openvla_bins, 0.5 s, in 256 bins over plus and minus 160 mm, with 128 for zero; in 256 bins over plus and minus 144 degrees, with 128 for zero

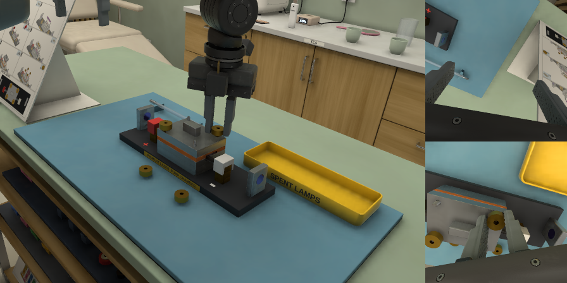R 10 -27 695, -7 88 47, 96 19 -21, 23. L -270 -261 778, -7 88 48, -87 -29 40, 110. Camera 1258, 7 -88 -48

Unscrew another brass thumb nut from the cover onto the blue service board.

128 128 128 132 78 101 32 128 128 128 128 128 128 255
